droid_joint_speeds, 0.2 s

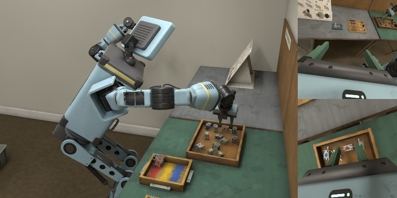R joints 148 44 -119 79 -49 58 -47, 648 -242 69, 19 48 -86, 93 -38 0, 45. L joints 123 132 -47 111 -36 83 -34, 254 513 302, 72 -41 -56, -50 -86 -1, 110. Torso joints 280. Base. Camera 307 -1694 791, -3 92 -38, 100 3 -1

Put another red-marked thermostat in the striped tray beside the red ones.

[0.28, 0.04, -0.21, 0.47, -0.60, -0.39, 1.54, 0.58, 0.00, 0.00, -0.01, 0.00, -0.01, -0.01, 0.00, 0.00, 0.003, 0.000, 0.000, 0.00]
